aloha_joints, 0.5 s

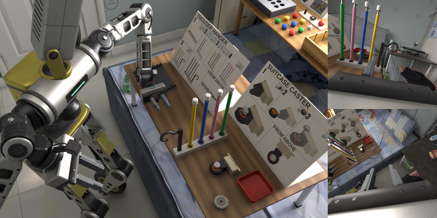R joints 85 70 -29 119 -78 103 23, 376 -278 760, 57 30 -77, 48 -88 1, 38. L joints 50 86 -122 118 -120 -63 -16, 304 248 432, 76 -65 9, -65 -76 0, 34. Torso joints 397. Base. Camera 681 -559 1455, -27 59 -76, 91 42 0
[0.873, 1.497, -2.131, 2.066, -2.094, -1.103, -0.276, 0.31, 1.485, 1.224, -0.507, 2.077, -1.363, 1.791, 0.400, 0.34, 0.397, 0.000, 0.000, 0.000]

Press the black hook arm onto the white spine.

done
